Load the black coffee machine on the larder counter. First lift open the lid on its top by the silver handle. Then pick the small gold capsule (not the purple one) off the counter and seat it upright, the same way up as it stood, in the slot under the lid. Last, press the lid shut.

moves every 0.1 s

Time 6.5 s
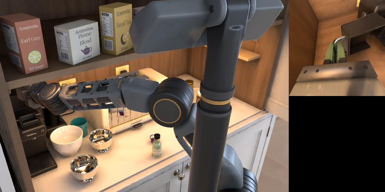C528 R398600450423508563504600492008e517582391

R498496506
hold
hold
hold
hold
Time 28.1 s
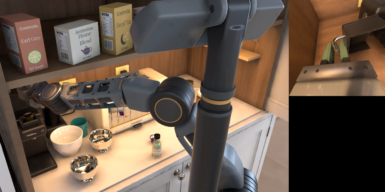C528 R398600450422508562505600494015e517582392

hold
hold
R500500500500500499497
R500500500500500499497
R500501500501500499500
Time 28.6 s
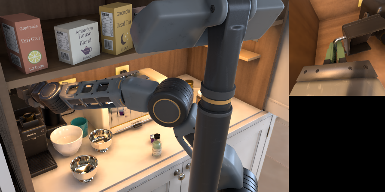C528 R398599450422508562504600492008e516583392

hold
hold
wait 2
R503503496500500498500
R506506492498500497500
R510512486496500496500
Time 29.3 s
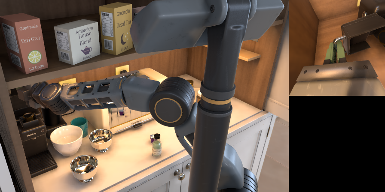C528 R399600449422509562504600491008e517581391

R513518482495500495500
R513524481494500494500
R511528483494501493500
R509531486493501493500
R507534489493500493500
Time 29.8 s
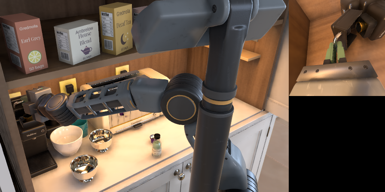C528 R406611439423521561512598481008e523577387

R505536492493500494500
R502536495493500494500
R500536498492500494500
R498535501492501495500
R496532503493501496500
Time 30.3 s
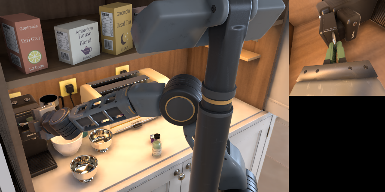C528 R409628435426535557521593470008e521578387

R496526504494500497500
R496520503
R496517502
R496521502
R496522501
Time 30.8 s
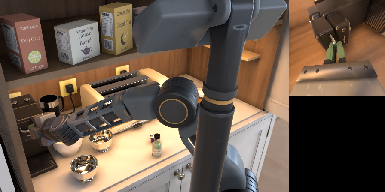C528 R408635436427538557523592468008e518580388

hold
hold
R497517501495500498506
R497511501
R498507500
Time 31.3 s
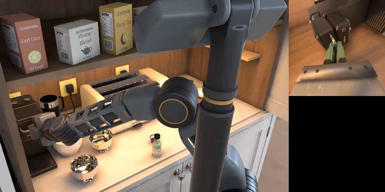C528 R408635436427538557523592468008e518580388

R498504500496500499511
R498503500
hold
hold
R501499500
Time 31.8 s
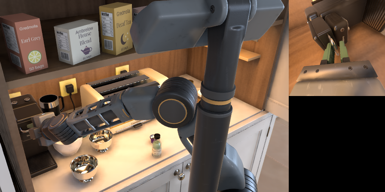C528 R407635436427541555524591465019e518580388

R503497498
R507495495500500500531
R514491490
R520487485
R527484480
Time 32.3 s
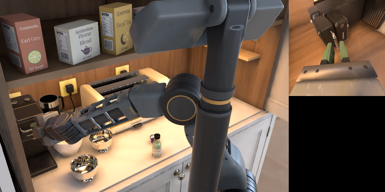C528 R413632432427541555524591465019e524576386

R531483477
R529485478
R524488483500500500500
R516492488
R509495493
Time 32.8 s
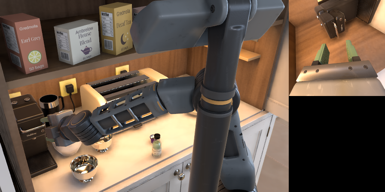C528 R427624422427540555524591465050e539570381

R504497497
hold
R500500500
hold
hold
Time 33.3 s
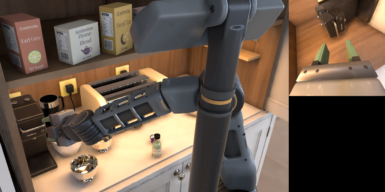C528 R428624421427541555524591465050e541569380

hold
hold
hold
hold
hold
